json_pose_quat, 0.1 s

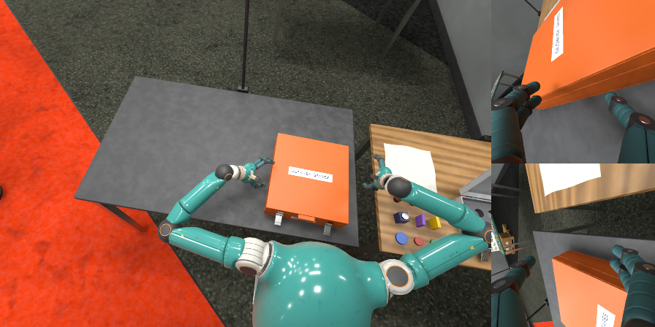R 526 -209 162, 64 -1 -77, -77 0 -64, 115, tips 0 -67 145, 12 66 147, -12 65 146. L 454 237 92, 41 -72 -55, -73 10 -67, 97, tips 0 57 146, 12 -57 147, -12 -57 147. Base. Camera -53 285 1124, 46 5 -89, 19 -98 5
{"right": {"position": [0.526, -0.209, 0.162], "rotation": [0.238, -0.665, 0.664, -0.245], "gripper": 0.115, "thumb": [0.000, -0.067, 0.145], "index": [0.012, 0.066, 0.147], "middle": [-0.012, 0.065, 0.146]}, "left": {"position": [0.454, 0.237, 0.092], "rotation": [0.026, 0.478, -0.740, 0.472], "gripper": 0.097, "thumb": [0.000, 0.057, 0.146], "index": [0.012, -0.057, 0.147], "middle": [-0.012, -0.057, 0.147]}, "base": [0.000, 0.000, 0.000]}

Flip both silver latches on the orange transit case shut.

{"right": {"position": [0.526, -0.210, 0.162], "index": [0.012, 0.065, 0.146]}, "left": {"position": [0.454, 0.244, 0.097], "rotation": [0.033, 0.501, -0.726, 0.470], "gripper": 0.115, "thumb": [0.000, 0.066, 0.146], "index": [0.012, -0.065, 0.147], "middle": [-0.012, -0.066, 0.147]}}
